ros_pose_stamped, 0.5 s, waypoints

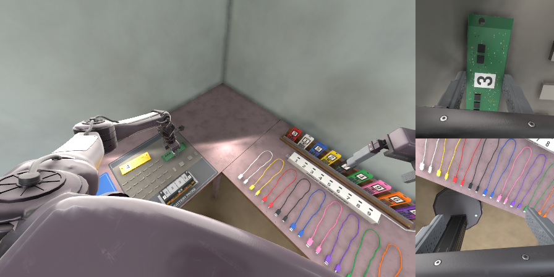R 418 -324 1256, 0 0 -100, 0 -100 0, 110. L 493 378 820, 0 0 -100, -49 -87 0, 49. Base. Head 20 54. Camera 124 25 1609, 54 20 -82, 34 -94 0
right_pose: {position: {x: 0.4179, y: -0.3242, z: 1.2559}, orientation: {x: -1.000, y: 0.000, z: 0.001, w: 0.000}}
right_gripper: {position: 0.1100}
left_pose: {position: {x: 0.4935, y: 0.3775, z: 0.8203}, orientation: {x: 0.968, y: -0.252, z: 0.000, w: 0.001}}
left_gripper: {position: 0.0492}
base: {forward: 0.0000, left: 0.0000, turn_left: 0.000}
head: {pan: 0.351, tilt: 0.950}

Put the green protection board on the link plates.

right_pose: {position: {x: 0.4180, y: -0.3242, z: 1.2558}, orientation: {x: -1.000, y: 0.000, z: 0.000, w: 0.000}}
left_pose: {position: {x: 0.4817, y: 0.3700, z: 0.8553}, orientation: {x: 0.968, y: -0.252, z: 0.002, w: 0.000}}
left_gripper: {position: 0.0431}
base: {forward: 0.0001, left: 0.0000, turn_left: 0.000}
